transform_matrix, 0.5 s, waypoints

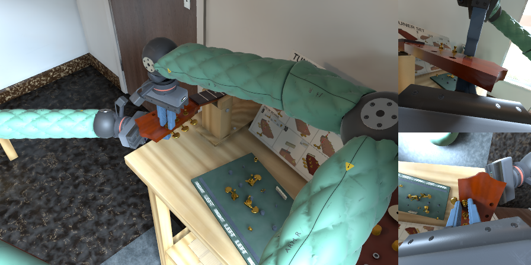R 676 117 1025, -1 0 -100, 7 100 0, 16. L 677 127 973, 7 -98 16, -100 -7 0, 0. Base. Camera 73 -295 1719, 62 33 -71, 46 -89 -1
right matrix: -0.997 0.074 -0.007 0.676 0.074 0.997 -0.002 0.117 0.007 -0.003 -1.000 1.025; gripper: 0.016
left matrix: -0.012 -0.998 0.065 0.677 0.160 -0.066 -0.985 0.127 0.987 -0.002 0.161 0.973; gripper: 0.000
base: 0.000 0.000 0.000

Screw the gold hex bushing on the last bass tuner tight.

right matrix: -0.465 -0.885 0.000 0.675 -0.885 0.465 -0.003 0.117 0.003 -0.002 -1.000 1.024
left matrix: -0.013 -0.998 0.065 0.676 0.173 -0.066 -0.983 0.127 0.985 -0.002 0.174 0.977
